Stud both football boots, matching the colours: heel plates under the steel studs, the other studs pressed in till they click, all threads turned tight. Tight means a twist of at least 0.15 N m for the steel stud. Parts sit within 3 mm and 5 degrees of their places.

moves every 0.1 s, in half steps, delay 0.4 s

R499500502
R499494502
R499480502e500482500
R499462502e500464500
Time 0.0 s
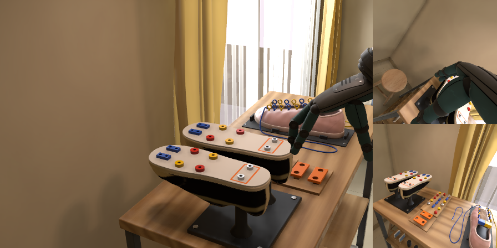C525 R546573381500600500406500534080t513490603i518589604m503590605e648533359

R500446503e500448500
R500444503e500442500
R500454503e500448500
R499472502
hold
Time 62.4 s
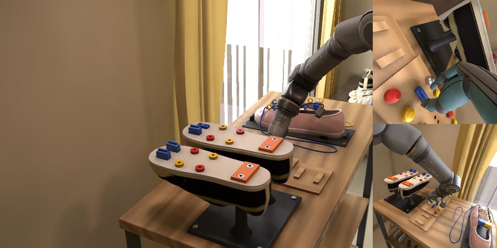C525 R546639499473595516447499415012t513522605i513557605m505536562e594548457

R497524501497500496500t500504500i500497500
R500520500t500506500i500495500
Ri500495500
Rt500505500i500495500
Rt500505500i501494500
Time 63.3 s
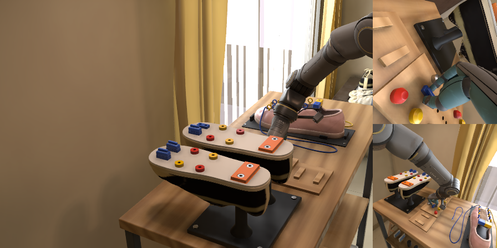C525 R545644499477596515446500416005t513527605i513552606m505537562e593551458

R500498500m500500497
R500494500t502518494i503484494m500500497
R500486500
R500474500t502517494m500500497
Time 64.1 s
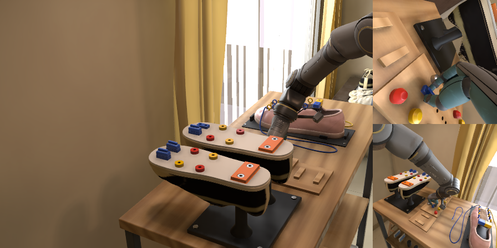C525 R545643499477596515446500416001t513530604i516551606m505537558e593551458

R442368490e501472464
R436366489t505516494m500501498
R432366487
R425374483
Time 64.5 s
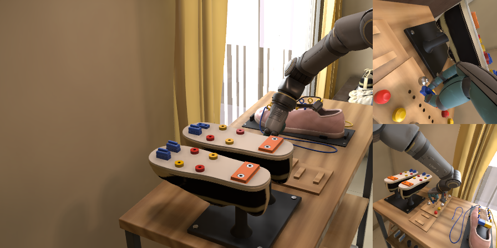C525 R544633499477596515446500416001t512530604i517550606m505537555e595547455

R407398475500498500500t506516494
R388430468
R371464461
R369490457
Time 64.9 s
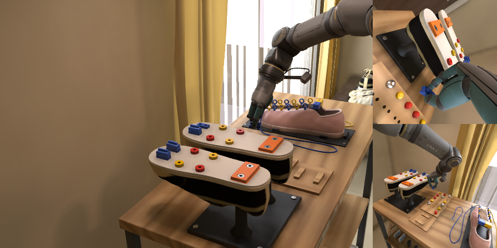C525 R534612497477596515447500415001t512530604i518550606m505538553e595543450

R391516462
R424534473
R457534486
Rt505516494i499482492
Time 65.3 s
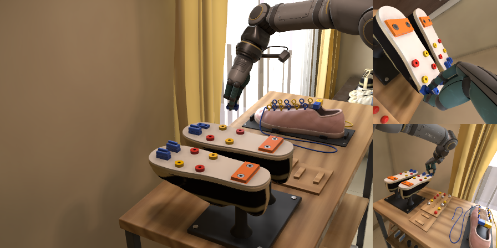C525 R518599493477596515448501415002t514529604i518550606m505538553e590547450

hold
hold
hold
R499502502499490506500
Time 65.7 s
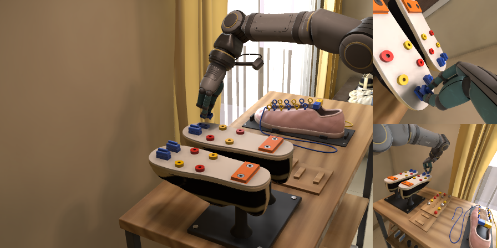C525 R504603487477596515448501415002t514529604i518550606m505538553e583556451

R496504503498484512500
R496508503498484512500t499517494i500483493
R499510502498490508500
R499512502
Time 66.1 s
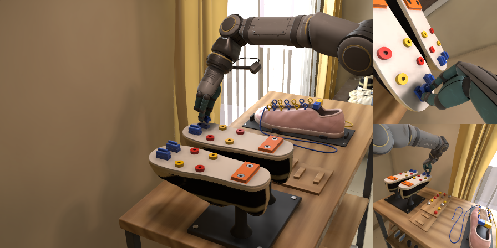C525 R503604487477596515448500415002t518529604i516550606m505538553e583557451

R502510501i503484494
hold
hold
R500504500t498516494
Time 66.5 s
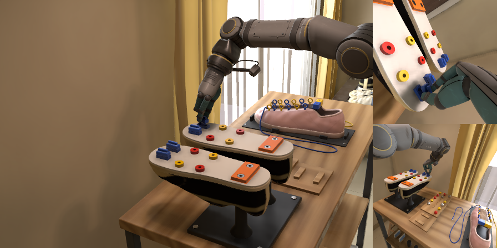C525 R502605487471595512454497411002t519529604i513549605m505538553e583559453

hold
hold
hold
R502506501t501526488i506473486m500500501
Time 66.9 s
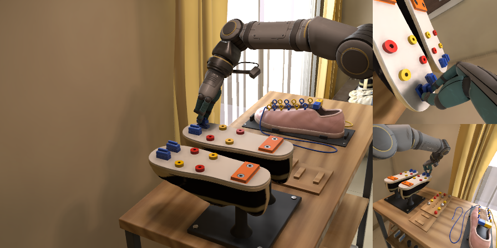C525 R502605487470595511455496411002t518529604i513550606m505538553e583559454

R500510500t503538476i509462473
R499516502t504541473i511460469
R499522502
R499526502i510460469m500500499
